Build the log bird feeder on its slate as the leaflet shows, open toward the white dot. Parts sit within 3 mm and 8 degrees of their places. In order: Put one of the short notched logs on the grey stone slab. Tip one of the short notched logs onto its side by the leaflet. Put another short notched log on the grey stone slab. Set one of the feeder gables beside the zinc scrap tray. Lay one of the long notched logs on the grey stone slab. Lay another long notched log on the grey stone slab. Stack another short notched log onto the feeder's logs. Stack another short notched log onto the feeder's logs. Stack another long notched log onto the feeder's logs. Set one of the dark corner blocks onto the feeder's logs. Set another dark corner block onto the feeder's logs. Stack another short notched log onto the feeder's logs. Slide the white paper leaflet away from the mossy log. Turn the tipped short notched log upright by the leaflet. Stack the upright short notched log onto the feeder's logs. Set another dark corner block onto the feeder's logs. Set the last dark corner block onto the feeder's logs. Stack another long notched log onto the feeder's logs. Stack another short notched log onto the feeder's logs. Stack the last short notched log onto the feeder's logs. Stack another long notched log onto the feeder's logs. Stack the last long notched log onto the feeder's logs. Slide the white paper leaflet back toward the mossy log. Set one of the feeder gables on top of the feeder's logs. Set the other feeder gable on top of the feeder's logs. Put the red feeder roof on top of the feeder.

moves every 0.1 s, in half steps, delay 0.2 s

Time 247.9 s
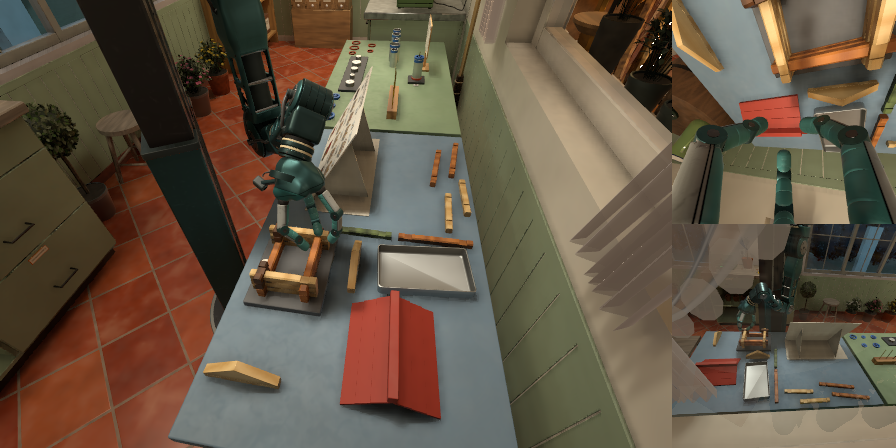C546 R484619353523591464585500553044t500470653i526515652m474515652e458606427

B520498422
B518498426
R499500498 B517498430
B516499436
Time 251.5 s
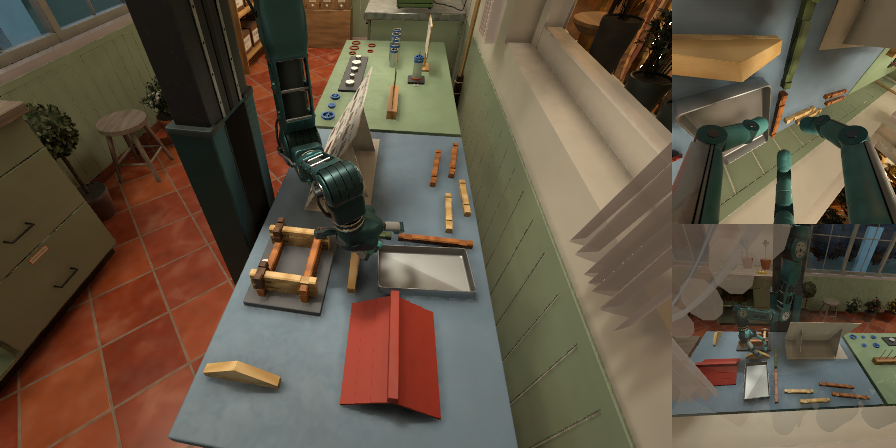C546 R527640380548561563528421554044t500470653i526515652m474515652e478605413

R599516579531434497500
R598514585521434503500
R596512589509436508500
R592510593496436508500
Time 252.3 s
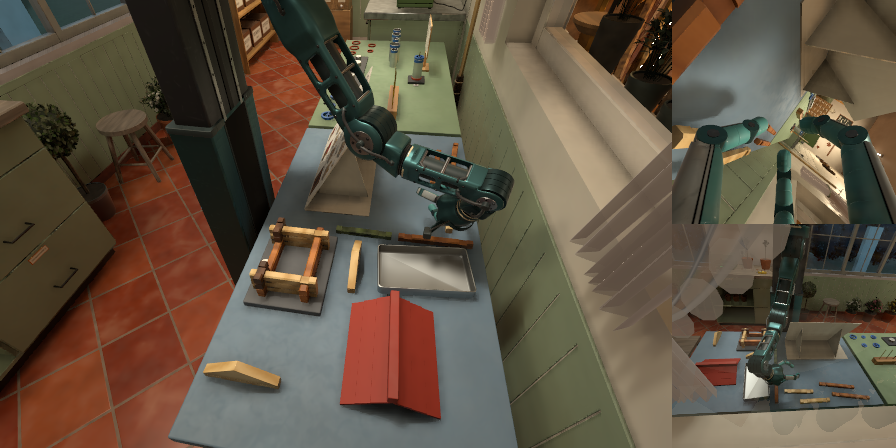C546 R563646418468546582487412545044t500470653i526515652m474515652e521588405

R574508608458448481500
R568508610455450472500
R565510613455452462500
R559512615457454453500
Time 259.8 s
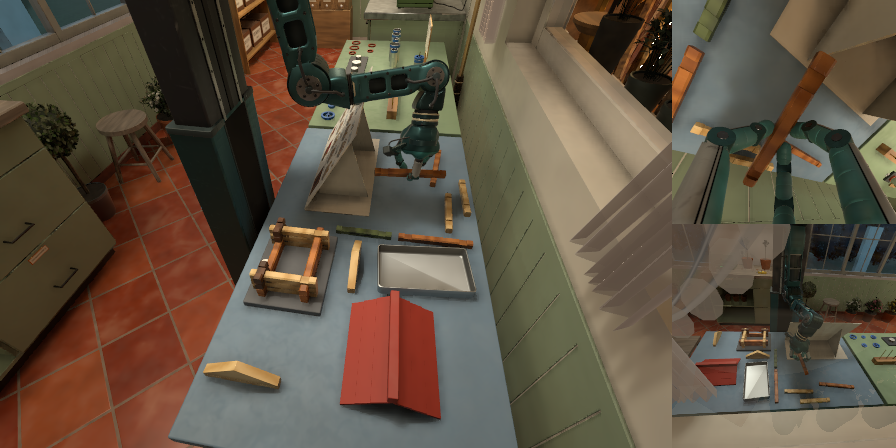C546 R541635424500596530521471593021t500478653i514508652m485509651e477573426

R409502409497580505500i499496498m500496499
R408502410494580505500i499496499m501496499
R408502410491578508500i499496499m500496499
R406502412488576510500i499496499m500496499
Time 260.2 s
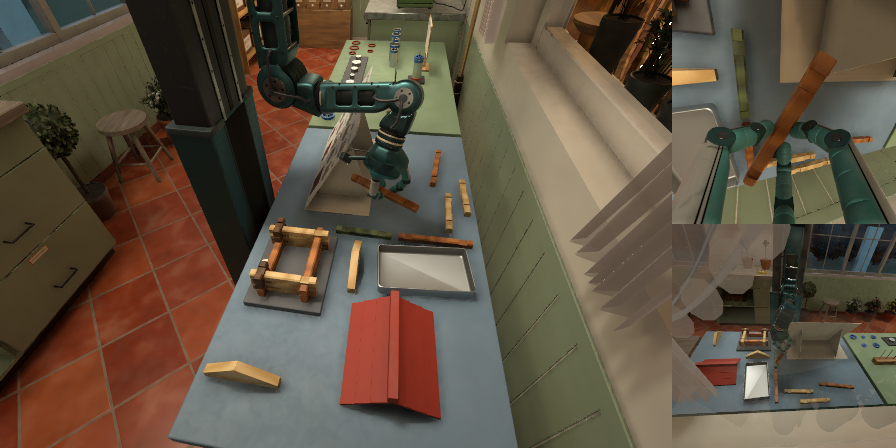C546 R522635405513596526571473565021t500478653i514508652m485509652e466573429

R408504413486572512500i498496499m500496499
R406510414486568512500i498496499m500496499
R406518417485562513500i498496498m500496499
R414524426488552513500i499496498m500496499
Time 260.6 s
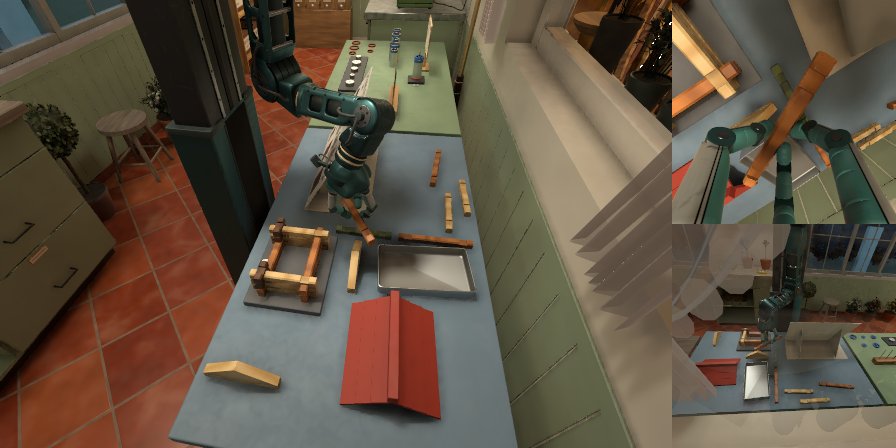C546 R503635387518598510596481520021t500478653i514508652m485509651e466573434

R427526439492540509500i499496498m500496499
R445524457495528507500i499496499m500496499
R464520473497518503500i499496499m500496499
R481512484i498496499m500496499
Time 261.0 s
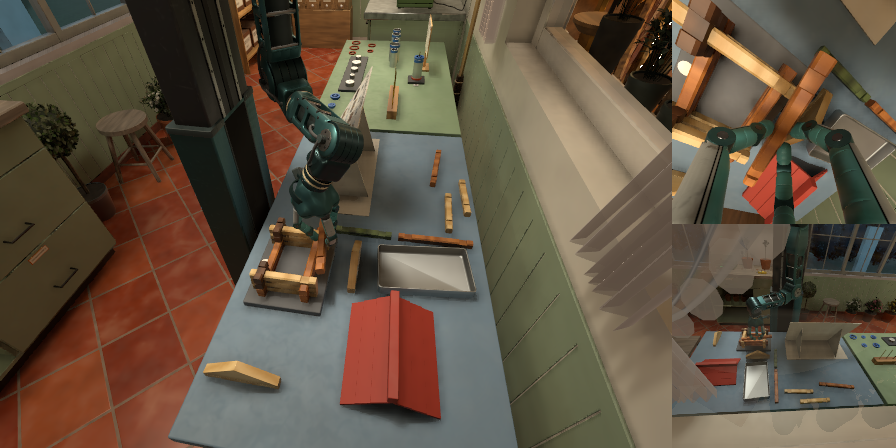C546 R486640373513599499598487487021t500478653i514508652m485509651e470573431

R492504494498502501500i498496499m500496499
Ri498496499m500496499
R502500499i499496499m500496500
Ri499496499m500496500
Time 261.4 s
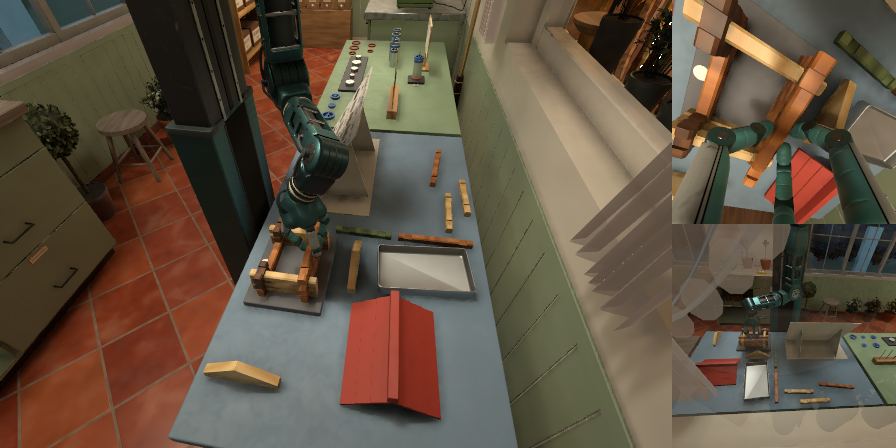C546 R482642370512599497598488482021t500478653i514508652m485509651e471573430

Ri499496499m500496500
Ri499496499m501496499
Ri498496499m501496499
Ri498496499m500496499
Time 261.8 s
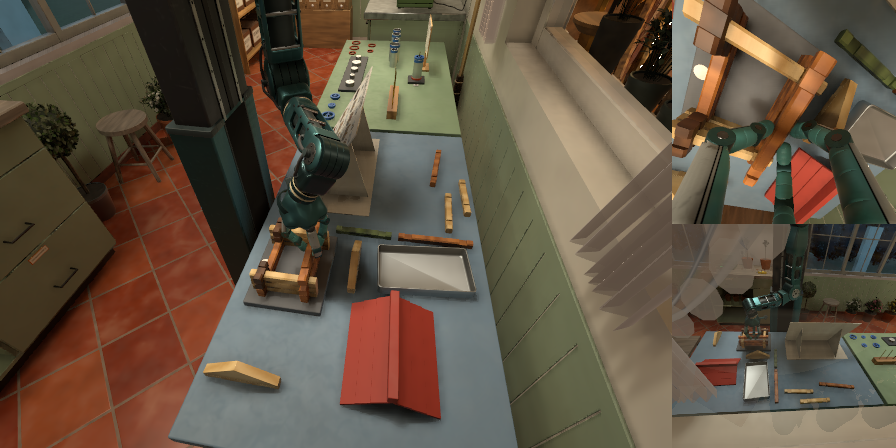C546 R482642370512599497598488482021t500478653i514508652m485509652e471573430

Ri498496499m500496499
Ri499496498m500496499
R500504500500502500500i499496498m500496499
R502510499498506501500i499496498m500496499
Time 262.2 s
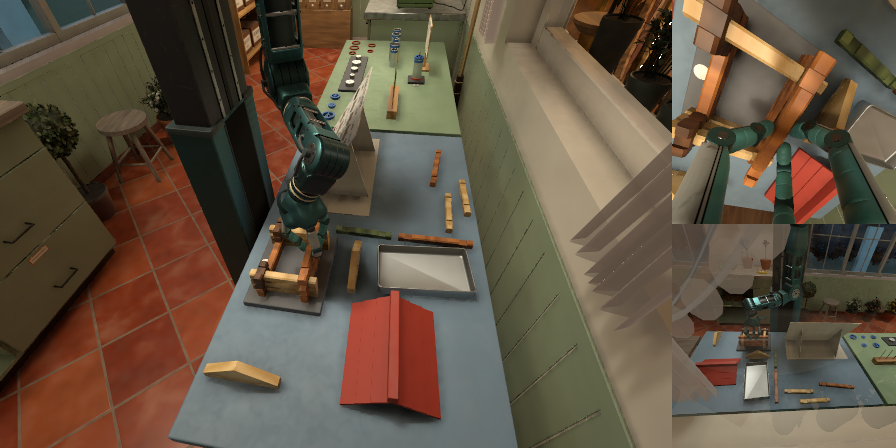C546 R482642370512599497598488482021t500478653i514508652m485509652e471573430

R503514497497506500500i499496499m500496499
R502512499i498496499m500496499
R500508500i498496499m500496499
R500504500i498496499m500496499
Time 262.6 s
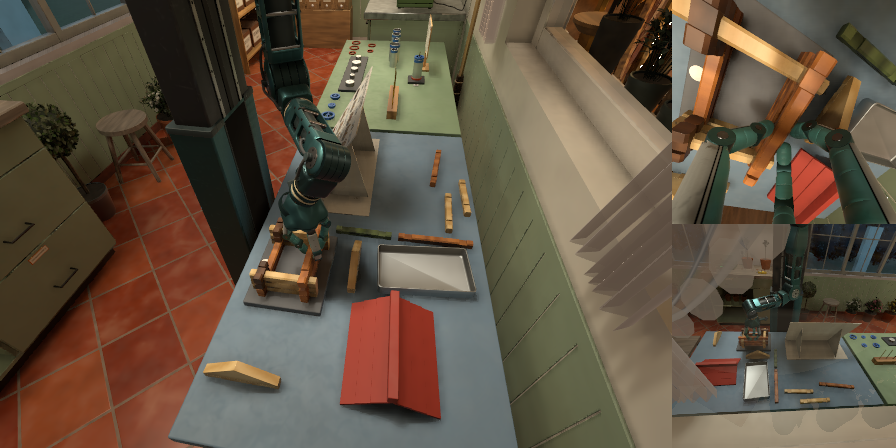C546 R483645369512599495597488479021t500478653i514508652m485509651e471573429

R500502500i499496499m500496499
R500502503i499496499m500496500
R498502501i499496499m500496500
R497500497500496500500i499496498m500496499
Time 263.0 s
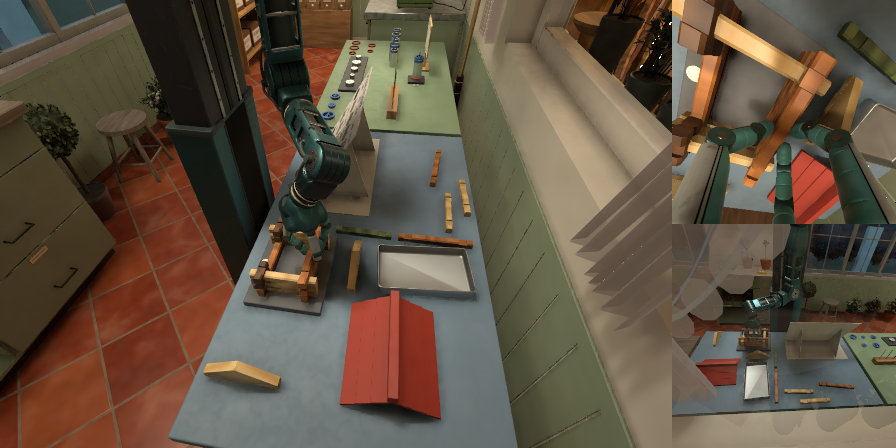C546 R483645370512599495597487479021t500478653i514508652m485509651e471573430

R496500495500498500500i499496499m501496499
R496500501500504500500i498496499m500496499
R498502504i498496499m500496499
R500502503500500500500i498496499m500496499
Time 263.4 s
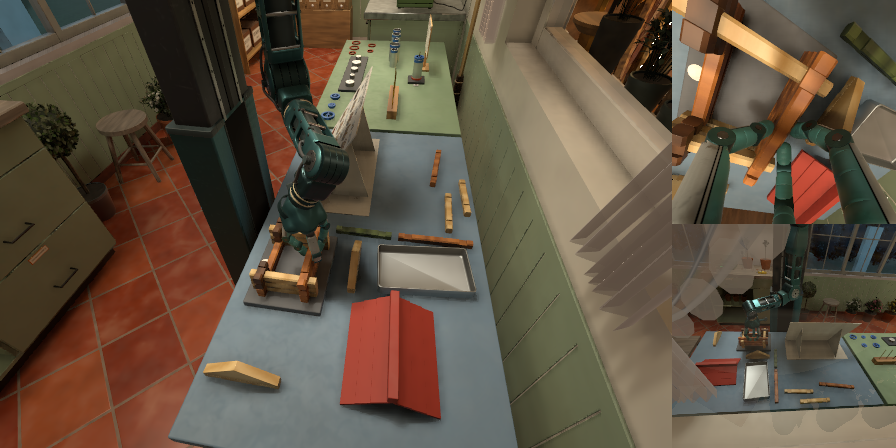C546 R482646369512599495597487479021t500478653i514508652m485509652e471573429

R503504500i499496499m500496499
R504504499i499496498m500496499
R504504499i499496498m500496499
Ri499496498m500496499
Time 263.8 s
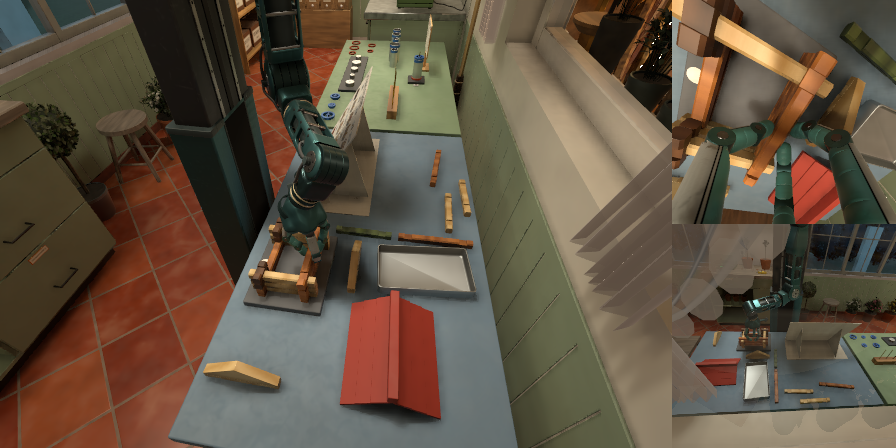C546 R482646370512599495597487479021t500478653i514508652m485509651e471573429

Ri499496499m500496499
Ri498496499m500496499
Ri498496499m500496499
Ri498496499m500496499
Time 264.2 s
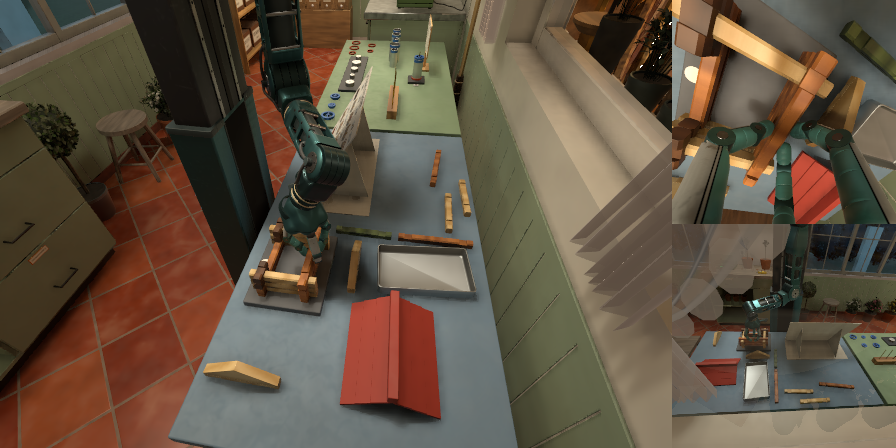C546 R482646369512599495597487479021t500478653i514508652m485509651e471573429

Ri499496499m500496499
Ri499496499m500496499
Ri499496499m501496499
Ri499496499m501496499
Ri499496499m500496500
Ri499497499m500497500
Rt500503499i499498500m500498500
Rt500499500i501500500m500500499
Rm499501500
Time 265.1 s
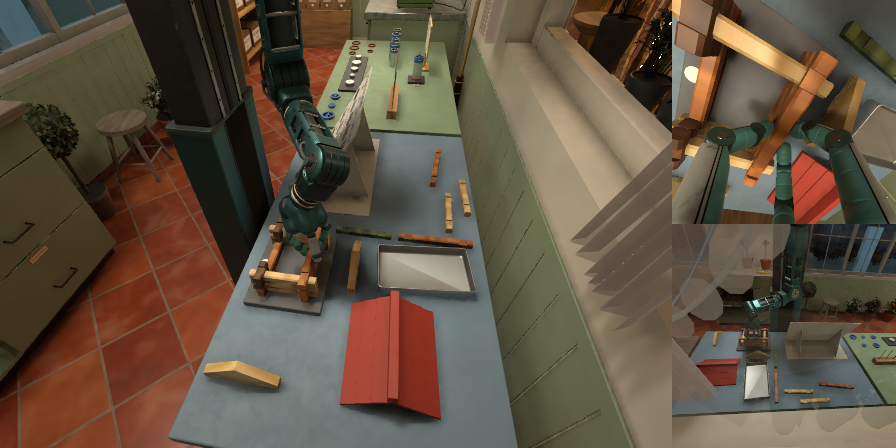C546 R482646369512599495597487479021t500478653i514508652m484509652e471573429

Rt500499500i502501500m498501500
Rt500498500i502501500m497501500
Ri502501500
hold
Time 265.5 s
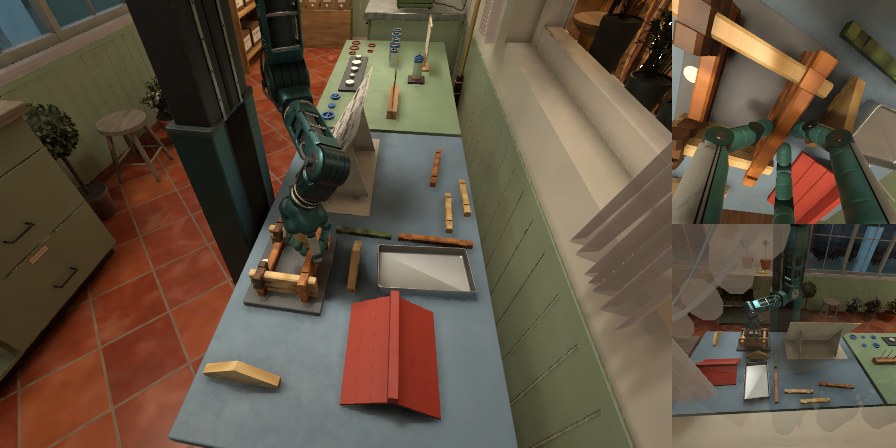C546 R483647369512599495597487479024t500476653i515509652m483510651e471573429

Rt500501500m501500500
R500488500t500496500i508505500m495503501
R500472500i509505500m493504501
R511458507504492502500i508505500m493504501
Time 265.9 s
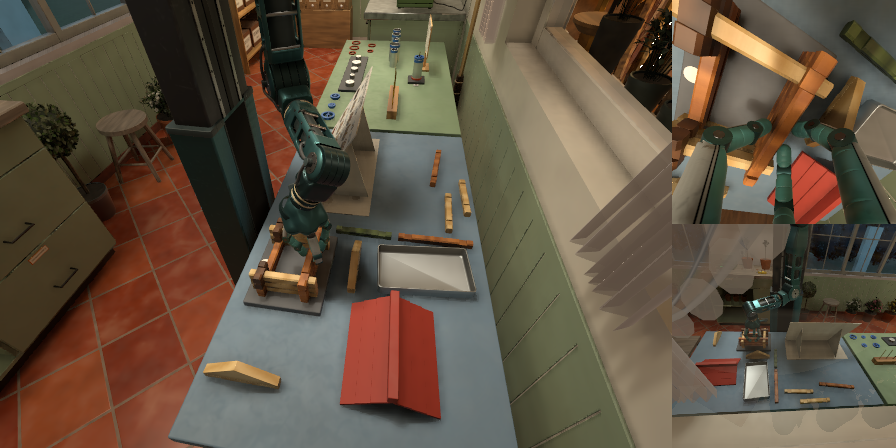C546 R483647370512599495597487479027t500475653i517510652m482510651e471573429

R529454515510478502500
R549460524514458501500m498501500
R564474532516440500500
R574490537516428497500
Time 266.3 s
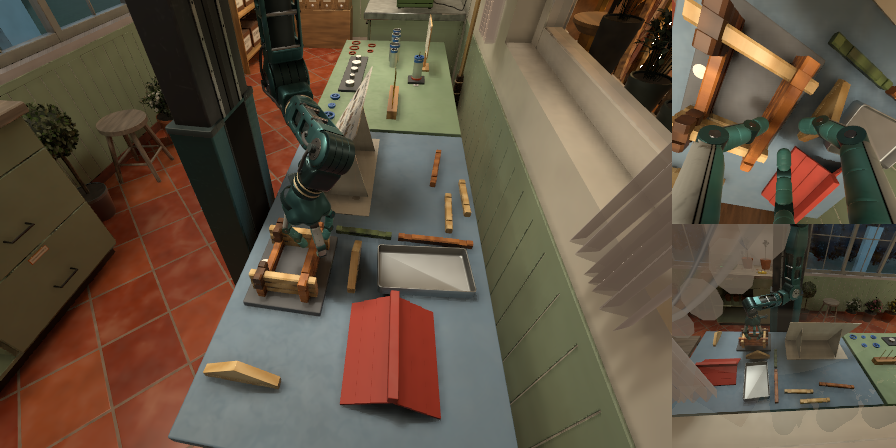C546 R486638372511599501599489489042t500470653i526515652m475515652e471573429

R575500539515422493500
R574506537513420491500
R571510537512420490500
R569512535509420489500
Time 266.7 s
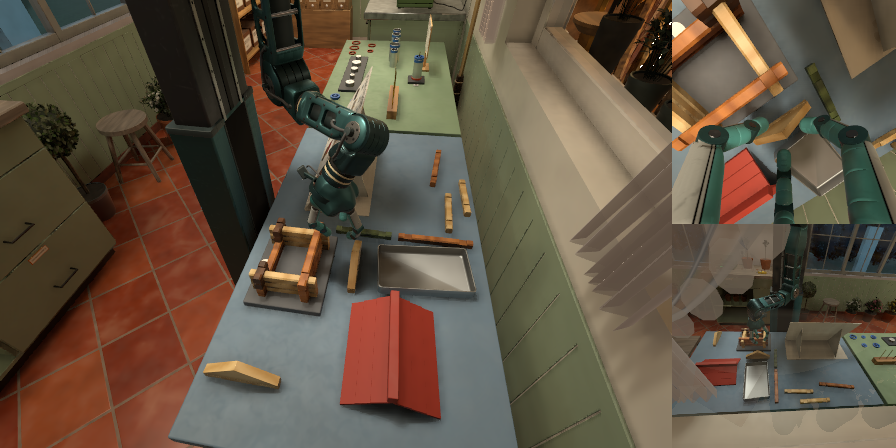C546 R501636380508598517591486539043t500470653i526515652m474515652e471573428

R565512534509420489500
R565514534508420491500
R566514531505420490500
R564516532504420489500
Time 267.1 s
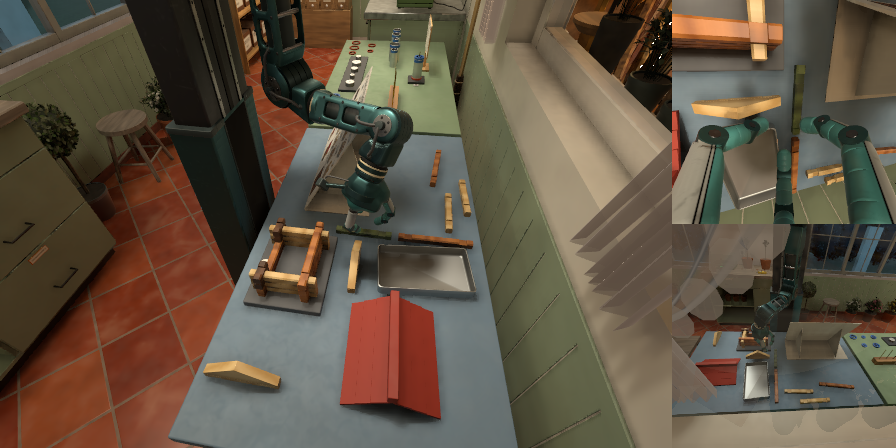C546 R515638388501596527553477582043t500470653i526515652m474515652e472573426

R561516532502420490500
R563518533502420490500
R565518534501420492500
R568518537499420490500
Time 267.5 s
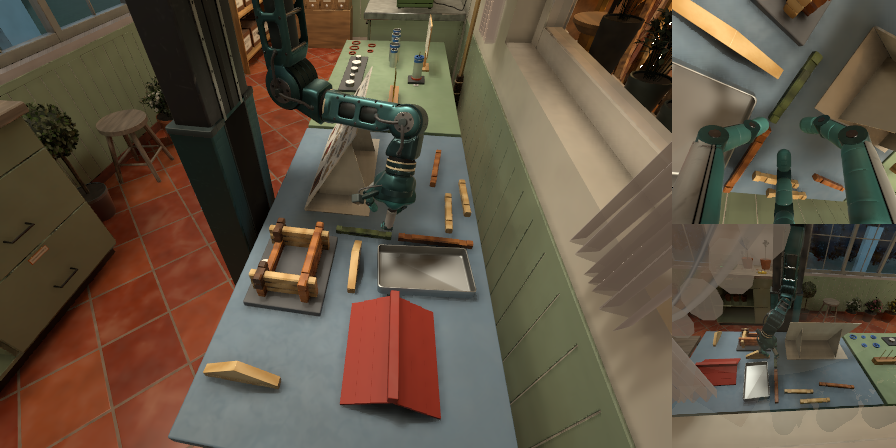C546 R529642395490596527497473596043t500470653i526515652m474515652e476573425

R569518538495422488500
R571520540494422487500
R576522543494422484500
R583524548492424481500
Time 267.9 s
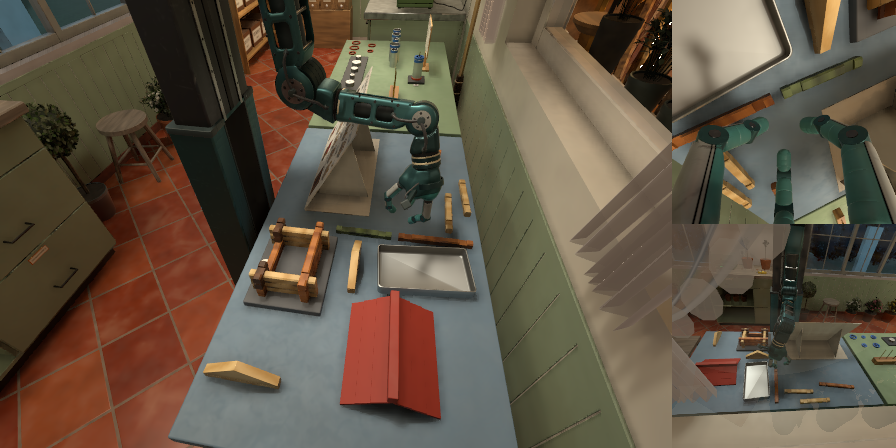C546 R543646402482597516442476578043t500470653i526515652m474515652e481573424

R592524553491428477500
R592524550493440477500
R583522545497458479500
R564518532500478484500
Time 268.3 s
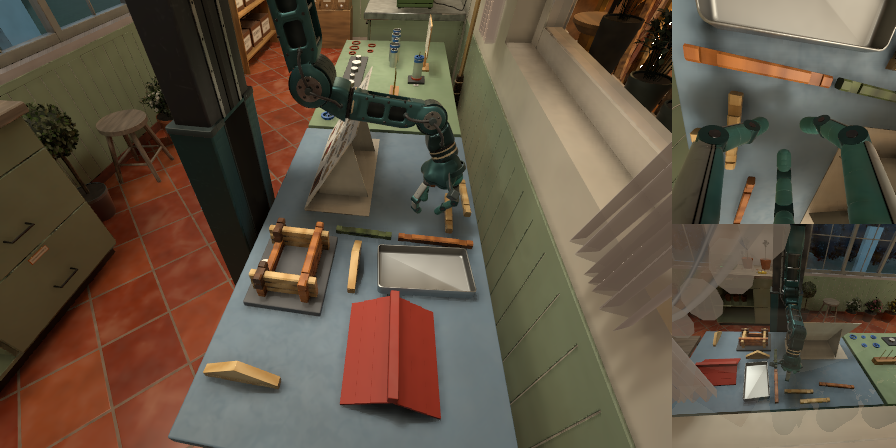C546 R561651413490600502408490537043t500470653i526515652m474515652e489571425

R544512521499492490500
R523506509500498494500
R508502504
hold
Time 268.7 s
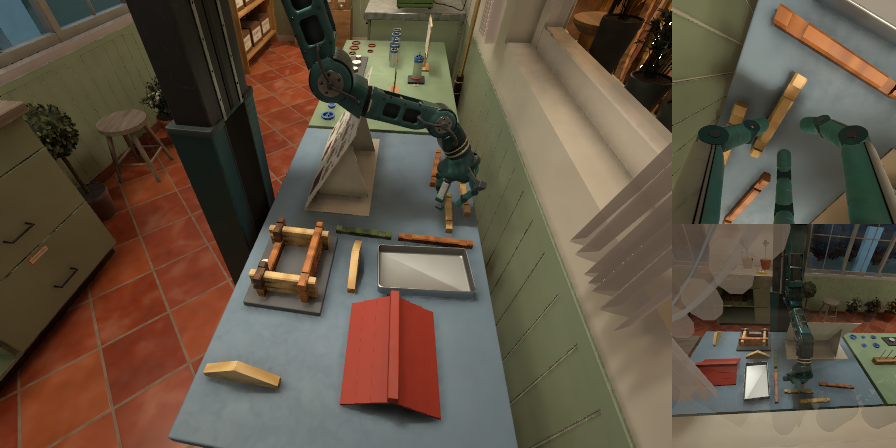C546 R574654419499600499403499522043t500470653i526515652m474515652e497570425

hold
hold
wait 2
R497518500t500502499i498499500m502499500
R497536500t500504498i497498499m503498499
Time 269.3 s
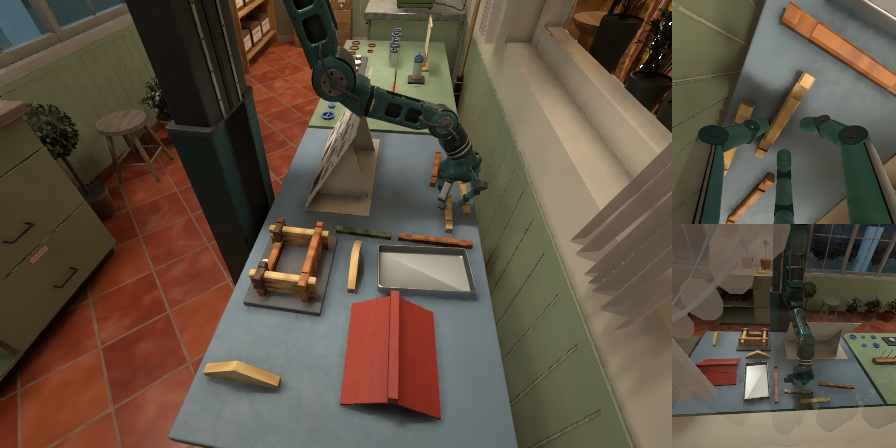C546 R574654419500600500403500522043t500470653i526515652m474515652e497570425

R498540501t500503499i499499500m501499500
R503532500t500504500i497498500m503498500
R500524500t500503501m503498501
R500514500t500503501i497498501
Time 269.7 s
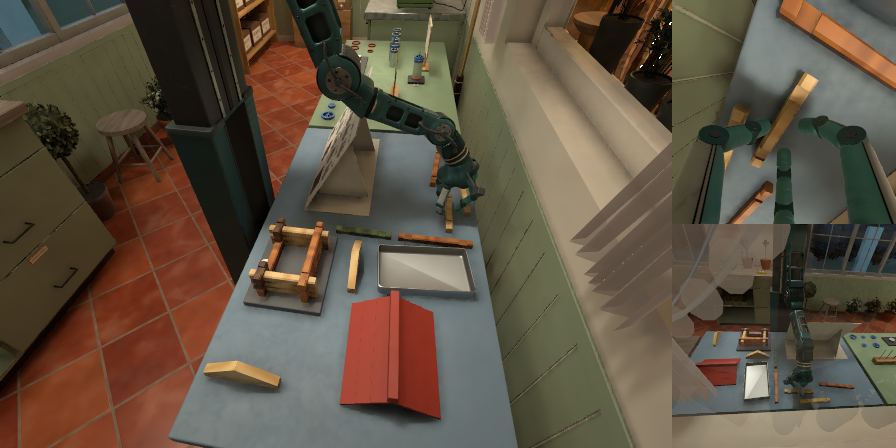C546 R573661419500600500403500523038t500474652i524514652m476514652e501568425

Rt500504500i497498500m504498500
Rt500505500i496498500m505497500
R500500500t500505500i496497500m505497500
Rt500499500i496498500m501500500
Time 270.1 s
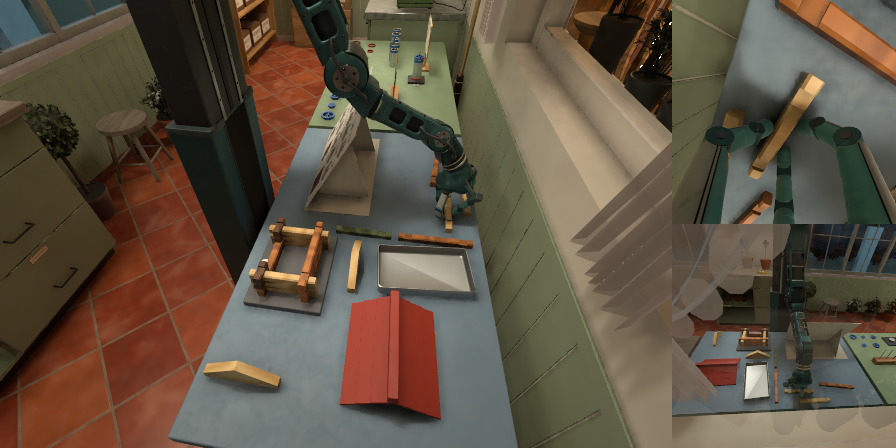C546 R574664419500600500403500523029t500478652i521512652m480511653e503567425

Ri495497500
Rt500500499
R500498500i495497500
R500486500t500505498i497498498m505497498
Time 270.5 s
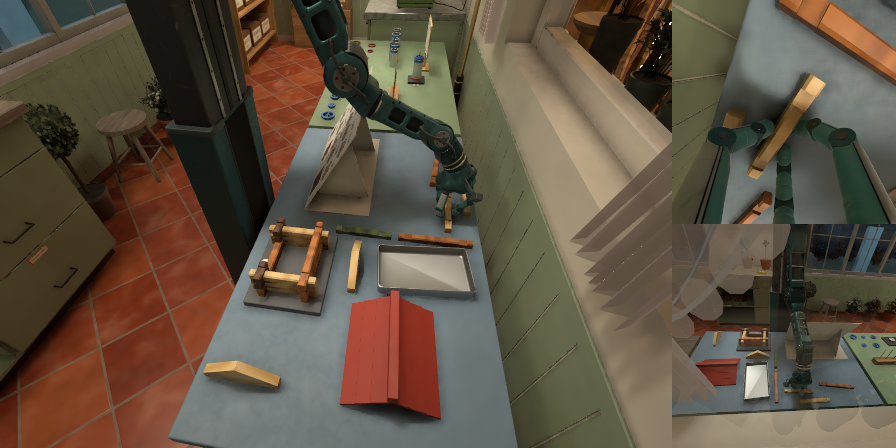C546 R574664419500600500403500522026t500477653i517510653m482511653e503567425

R499472498t500506498i496497497m507496497
R488458495503502503500
R472448489505508506500t500506498m504498499
R443446480509518511500m502498500
